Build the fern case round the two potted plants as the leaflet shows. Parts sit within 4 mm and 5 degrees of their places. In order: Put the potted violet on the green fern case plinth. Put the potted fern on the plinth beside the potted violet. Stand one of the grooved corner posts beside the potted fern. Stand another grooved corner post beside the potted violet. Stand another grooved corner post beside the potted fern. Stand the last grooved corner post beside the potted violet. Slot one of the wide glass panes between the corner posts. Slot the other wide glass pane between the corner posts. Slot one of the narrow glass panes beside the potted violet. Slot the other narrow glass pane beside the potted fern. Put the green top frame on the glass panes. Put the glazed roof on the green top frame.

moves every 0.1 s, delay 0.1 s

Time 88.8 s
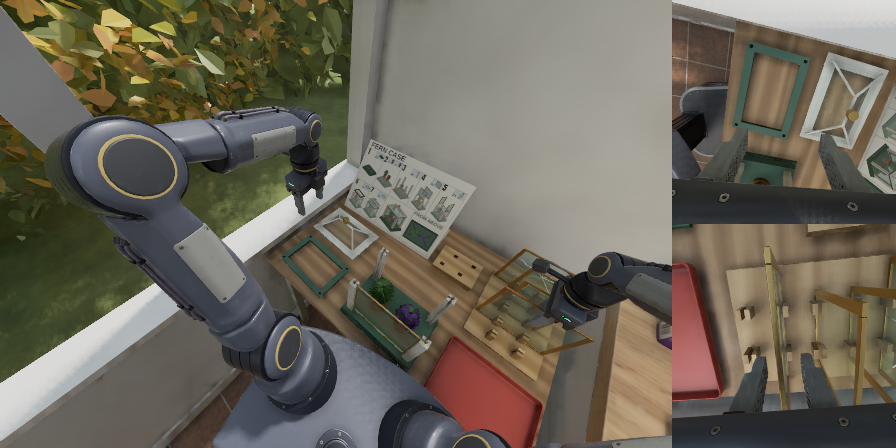C551 R631652292499600499568502573032e604547236 L483617359500600500558500582069e445537293

R500499499500500500468
hold
hold
hold
hold
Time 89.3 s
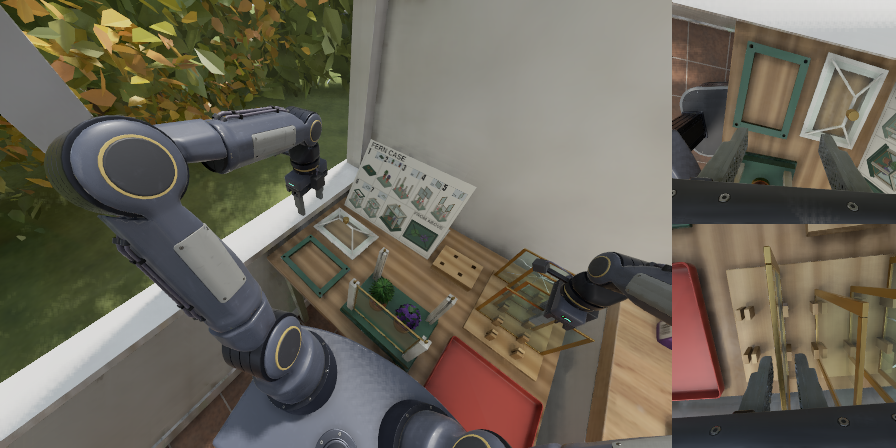C551 R631652292499600499568502573006e604547236 L483617359500600500558500582069e445537293

hold
hold
R500495499
R500489499
R499479500
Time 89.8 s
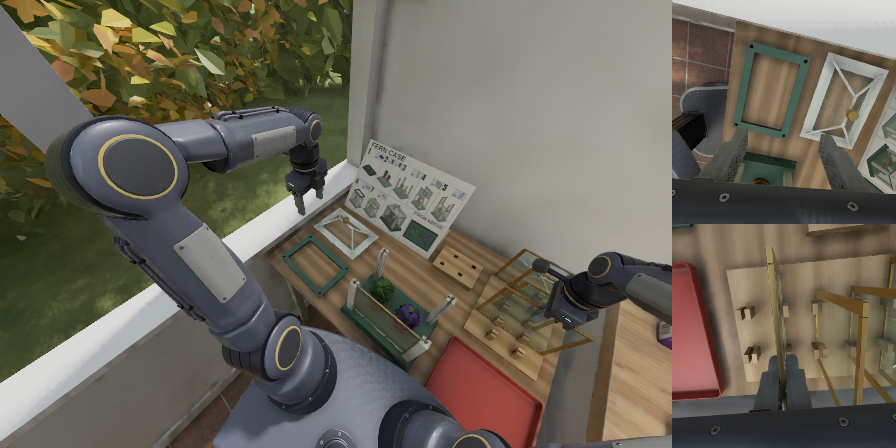C551 R631651292499600498568502573004e603546235 L483617359500600500558500582069e445537293

R499473500
R500477500
R500484500
R499491500
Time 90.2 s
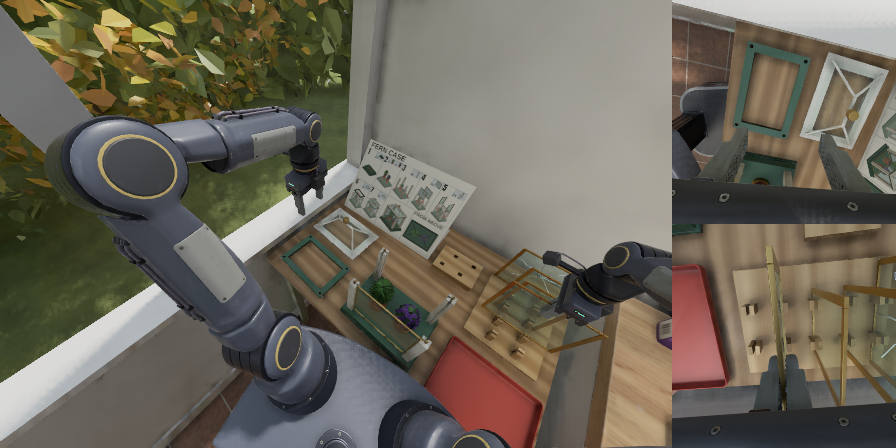C551 R631643292499600499568502573004e601544232 L483617359500600500558500582069e445537293

hold
hold
R500499499
R499498499
R496495500
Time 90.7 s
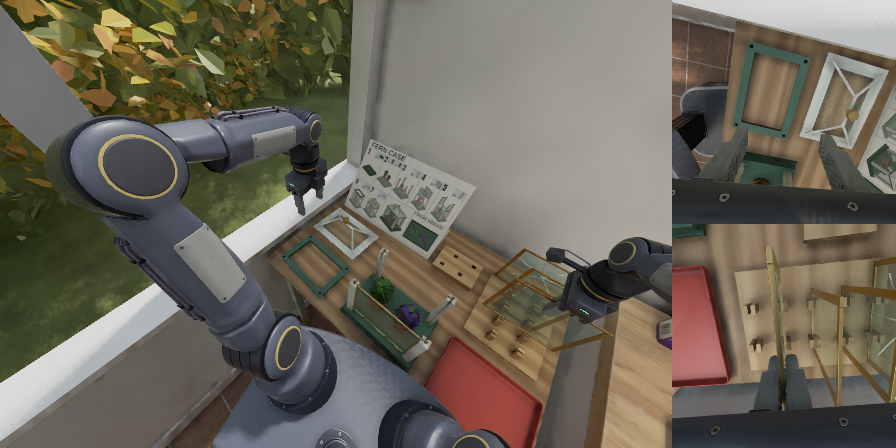C551 R631641292499600499568502573004e600544232 L483617359500600500558500582069e445537293

R490490502
R481482505
R472475507
R463470509
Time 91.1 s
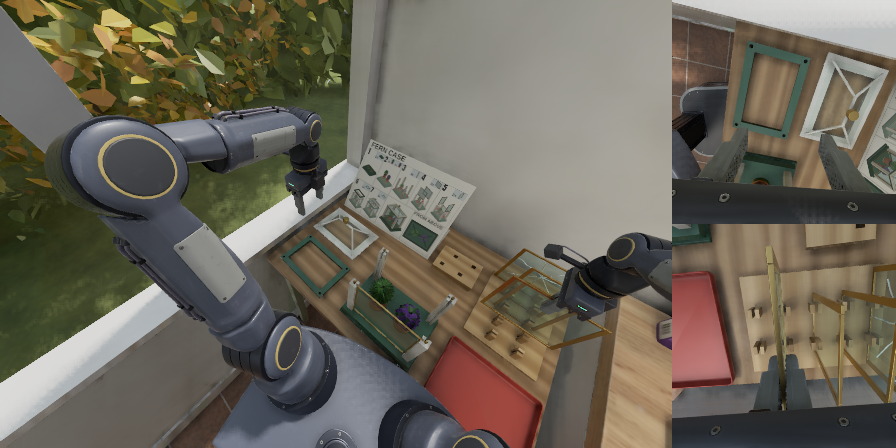C551 R624635294499600499568502573004e597541230 L483617359500600500558500582069e445537293

R459468511
R457468512501500500500
R456468512
R456469511
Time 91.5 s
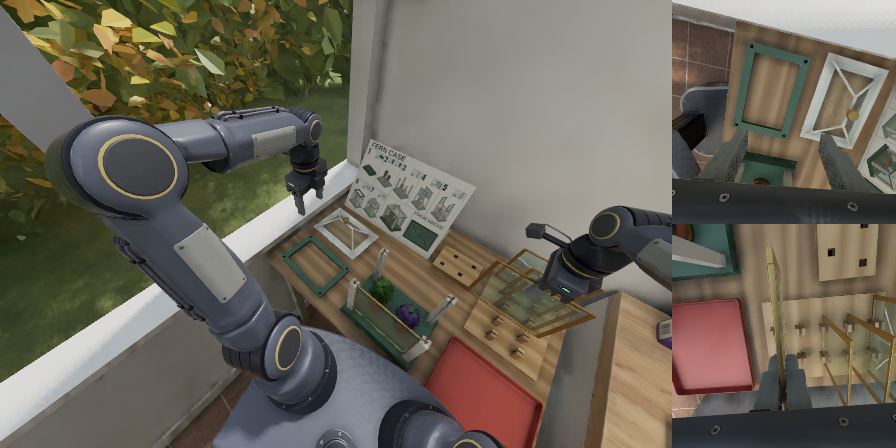C551 R609624298499600499568501573004e591538226 L483617359500600500558500582069e445537293

R456469512500500500500
R456470512
R455471512
R454471513
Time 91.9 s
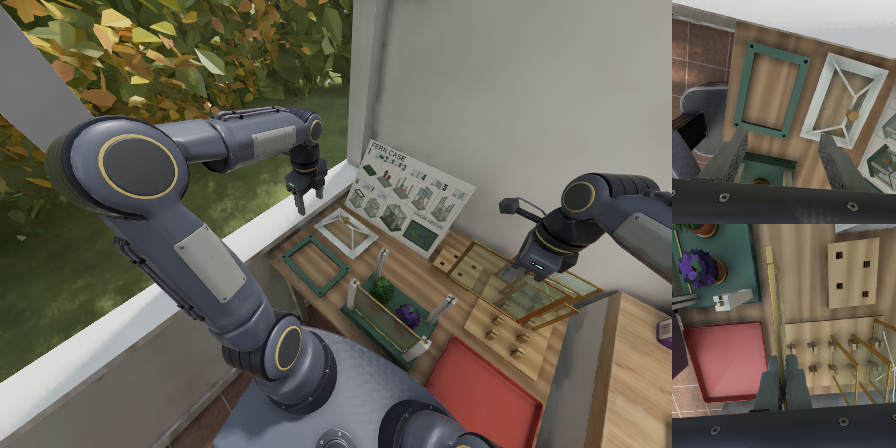C551 R591611303500600499569501573004e588537227 L483617359500600500558500582069e446537293

R455473512501500500500
R454474512
R453476512
R454480513
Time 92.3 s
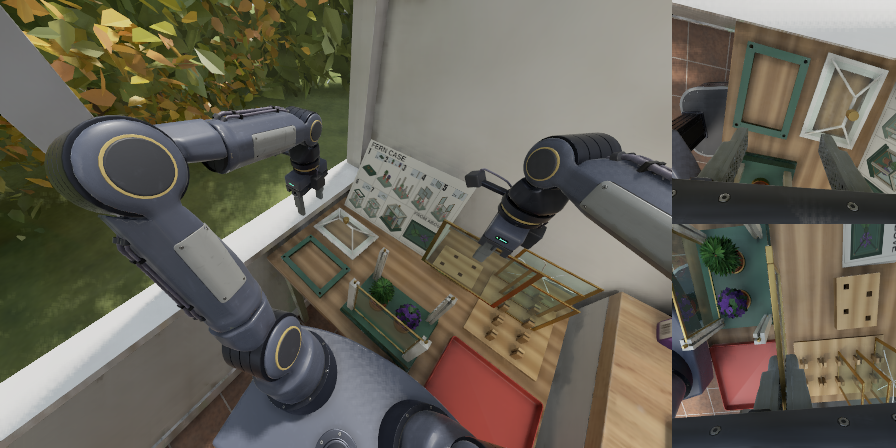C551 R572600309500600500569500573004e585536233 L483617359500600500558500582069e446537293

R457486512
R466495509
R476503505
R487509502
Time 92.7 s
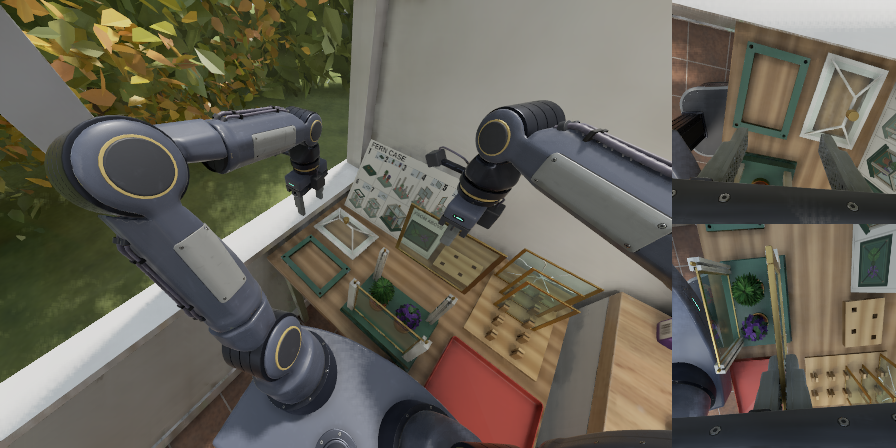C551 R556596314500600500569500573004e582537240 L483617359500600500558500582069e446537293

R495510500
R500507499
hold
hold
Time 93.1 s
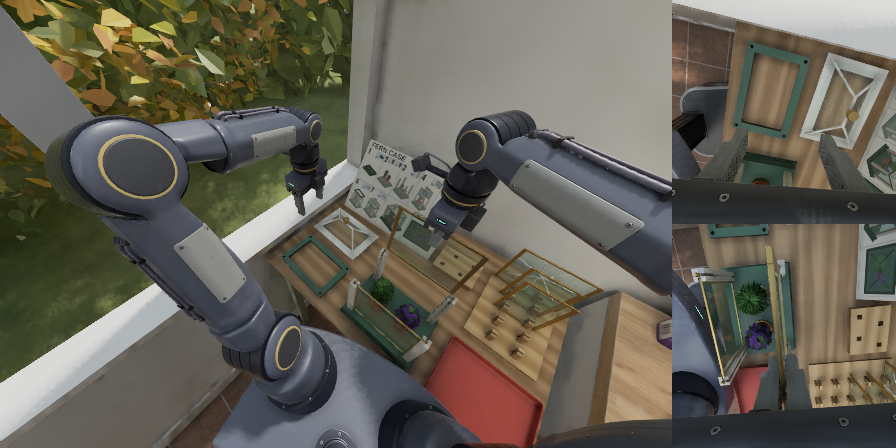C551 R553600314500600500569500573004e582537241 L483617359500600500558500582069e446537293

hold
R499502498500500499500
R499506498499500499500
R499508498
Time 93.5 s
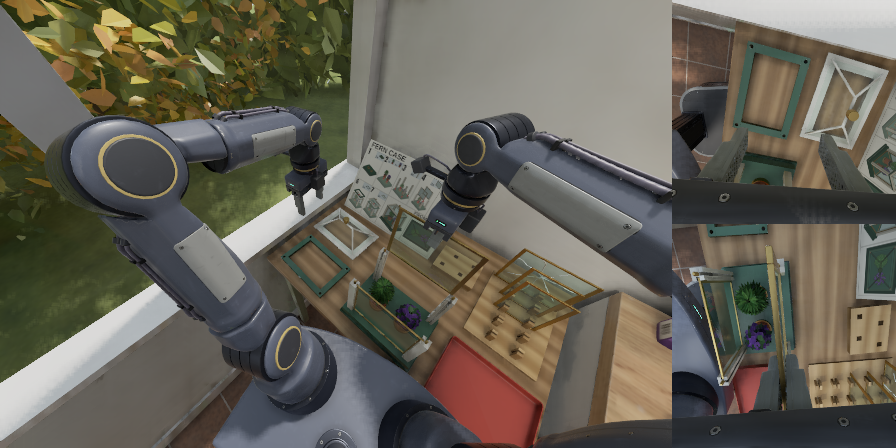C551 R553601314501600500568500573004e582537242 L483617359500600500558500582069e446537293

R501508499
R501508499
R500507498
R500504498
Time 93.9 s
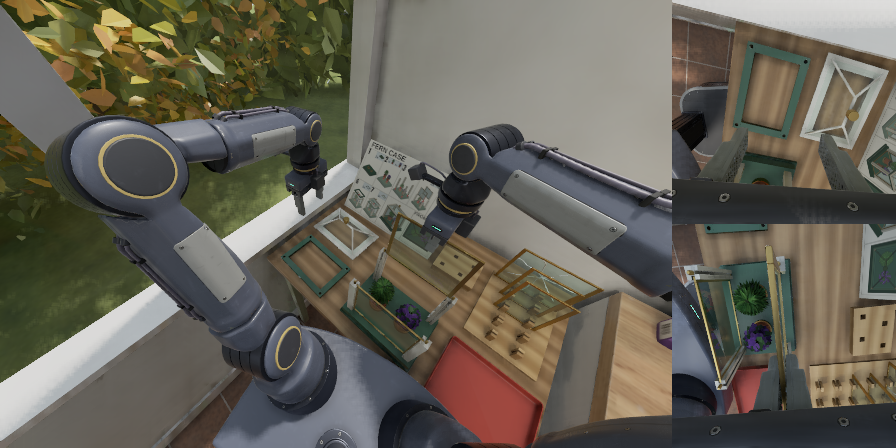C551 R553605314501600499569500573004e582537242 L483617359500600500558500582069e446537293

hold
R500499499
hold
R500499499
R500503499e504502502
R500510498
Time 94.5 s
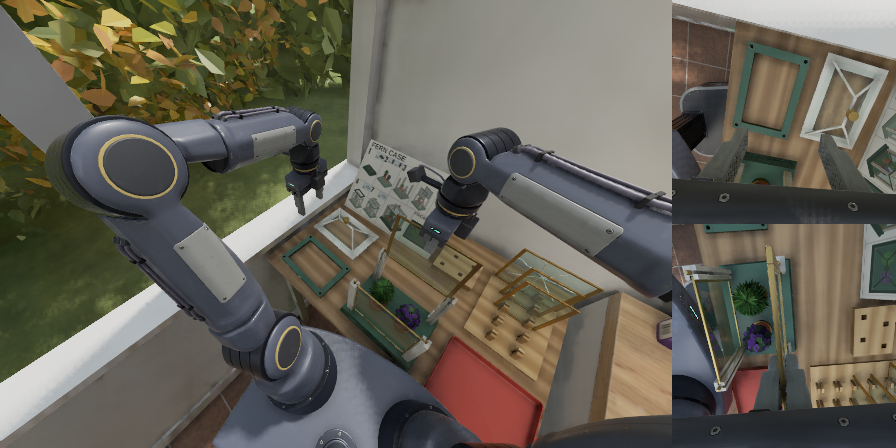C551 R553605314501600499569500573004e583537243 L483617359500600500558500582069e446537293

R500521498
R500530499
R500537499
R501539498
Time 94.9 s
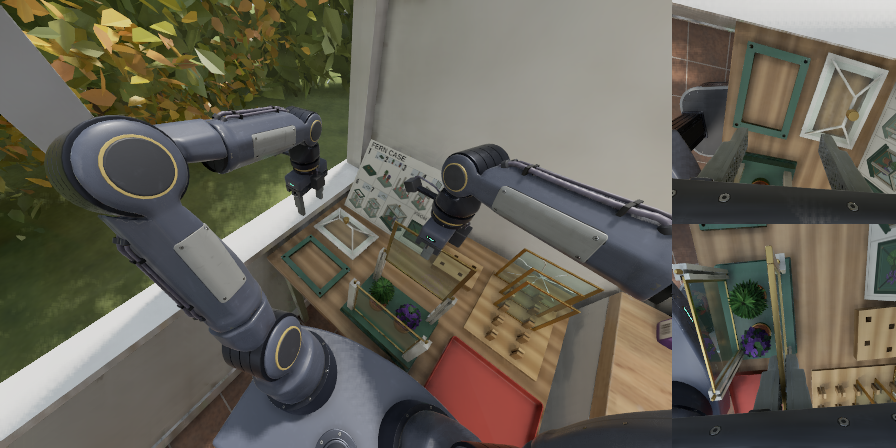C551 R553615314501600499569500573004e584539246 L483617359500600500558500582069e446537293

R500540498
R500541498501500500500
R500540499
R500536499
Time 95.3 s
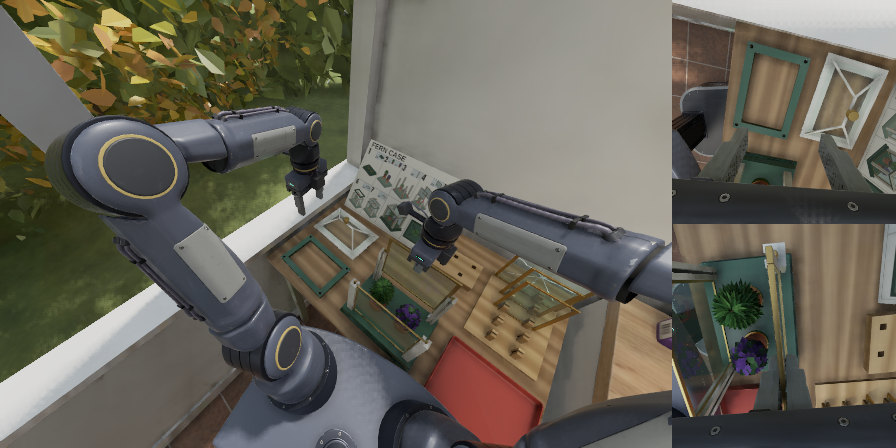C551 R553633314501600500568500573004e585541251 L483617359500600500558500582069e446537293

R501529498
R501522498
R500513499
R500509499
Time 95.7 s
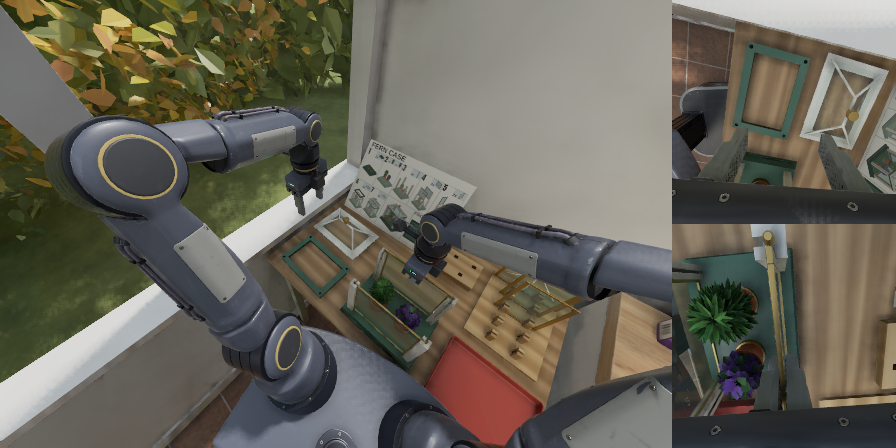C551 R553644314500600500569500573004e585543256 L483617359500600500558500582069e446537293

R500504499
hold
hold
R500500499500500500514
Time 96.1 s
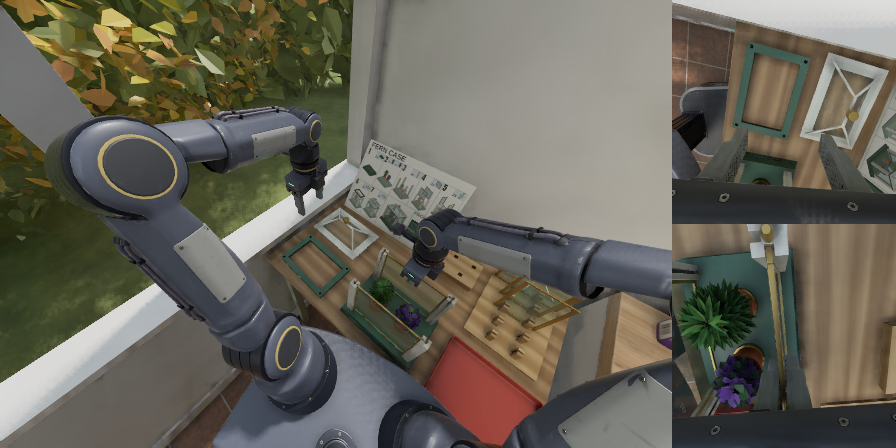C551 R553646314500600500568500573004e585544257 L483617359500600500558500582069e446537293

hold
hold
hold
hold
hold
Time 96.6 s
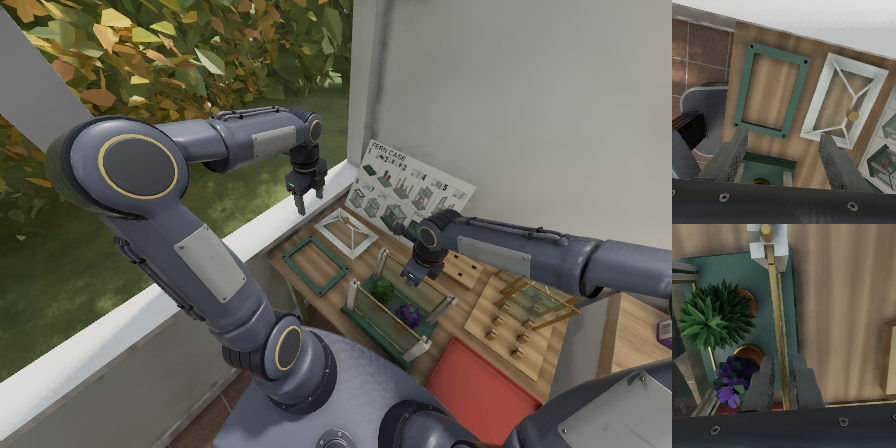C551 R553646314500600500568500573018e585544257 L483617359500600500558500582069e446537293

R500496498
R500490498
R500481499
R500470499
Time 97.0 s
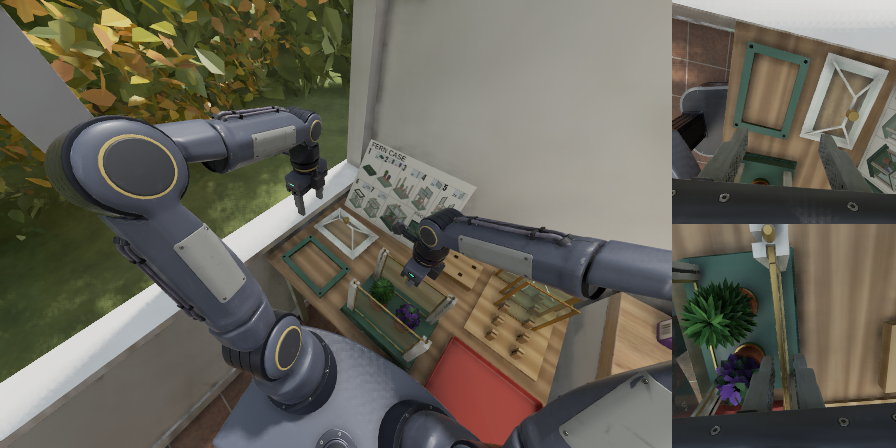C551 R553644314500600500569500573018e585543255 L483617359500600500558500582069e446537293

R504465499
R512467497
R525473496499500500514
R538479494
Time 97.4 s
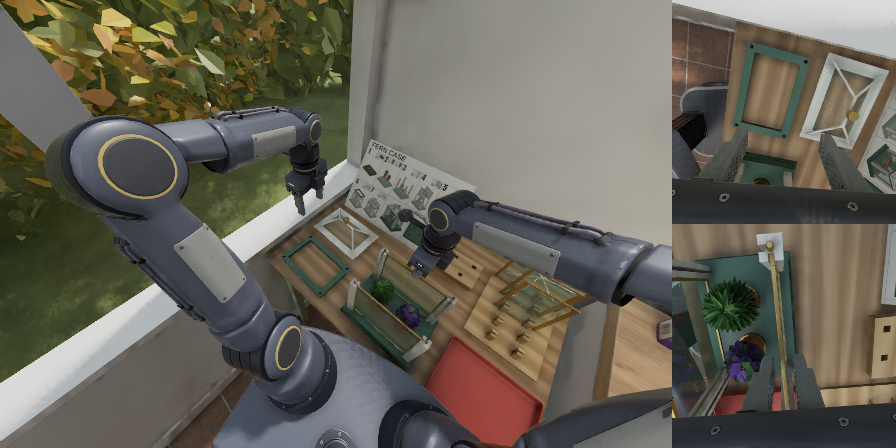C551 R557631313500600500568500573018e586540247 L483617359500600500558500582069e446537293

R548485492
R554490491
R556493491500500500500
R554497491
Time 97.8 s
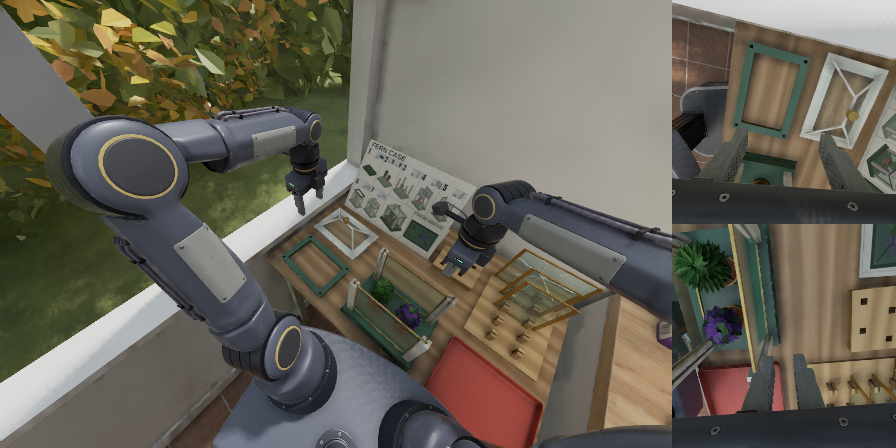C551 R576625311500600500568500573018e590539238 L483617359500600500558500582069e446537293

R555499490500500500500
R555501491
R555502491
R556504491500500500500
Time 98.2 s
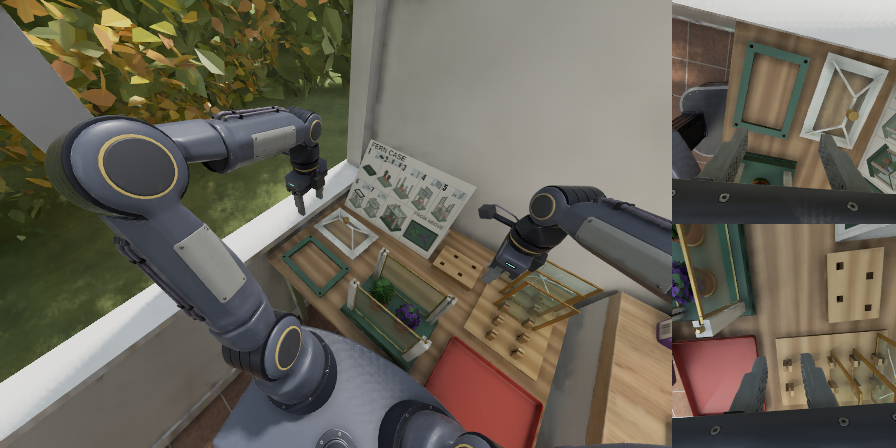C551 R599625308499600499568501573032e594540234 L483617359500600500558500582069e446537293

R555506491
R554508492
R553511492
R552513492
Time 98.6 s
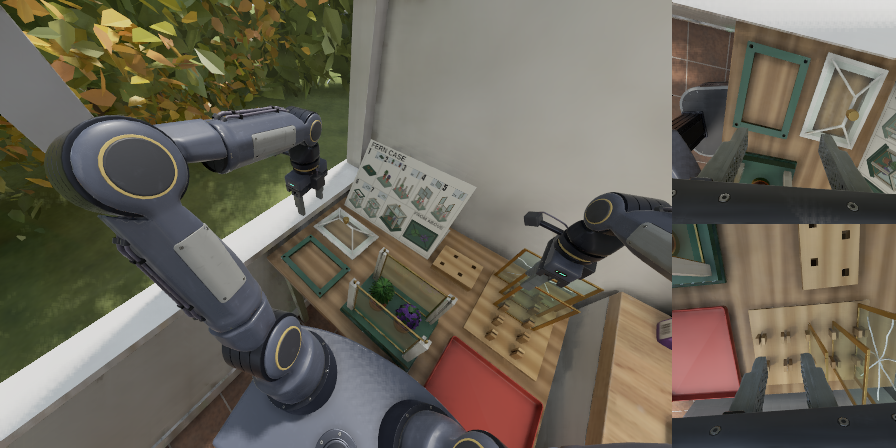C551 R622628304499600499568501573032e600544235 L483617359500600500558500582069e445537293

R544516492499500500500
R534518494
R521517496
R509515498
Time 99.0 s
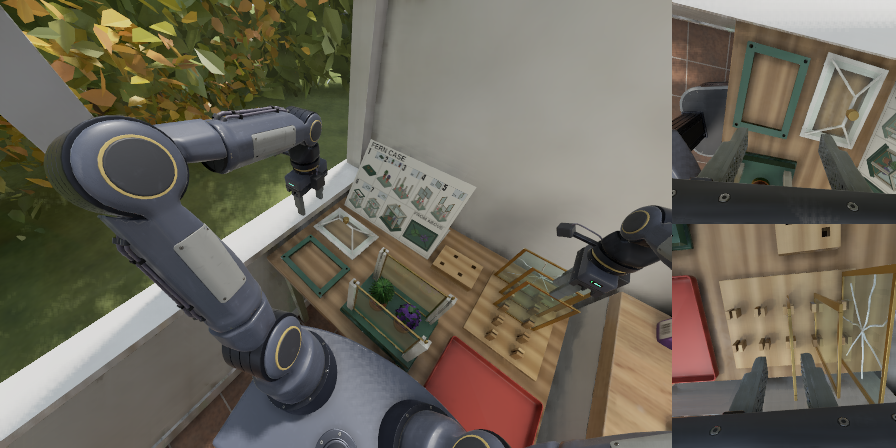C551 R639636302498600498568503573032e606549238 L483617359500600500558500582069e445537293

R502511499
R499505499
hold
hold
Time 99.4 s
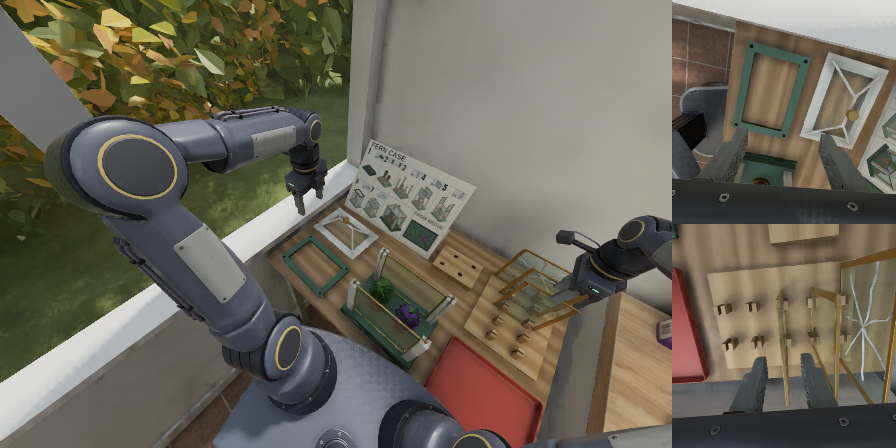C551 R640639302499600498568502573032e607550239 L483617359500600500558500582069e445537293

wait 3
R499499500
hold
R499499500
hold
hold
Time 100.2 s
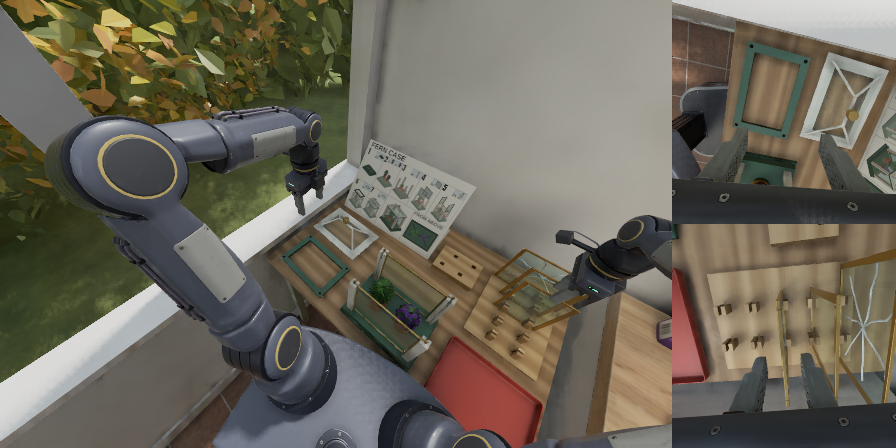C551 R640639302499600498568502573032e607550239 L483617359500600500558500582069e445537293

R499506499
R499513499501500500500
R499523498
R499528498
R499527498
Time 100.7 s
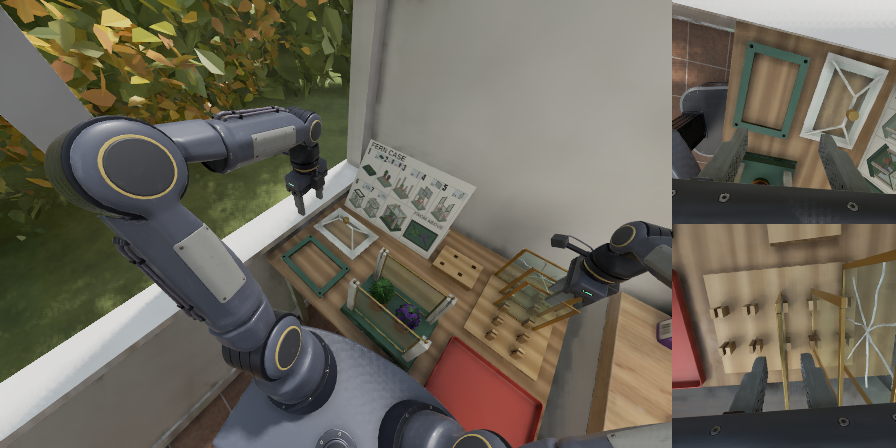C551 R640647302499600499568502573032e609552241 L483617359500600500558500582069e445537293

R499518499
R499509500
hold
hold
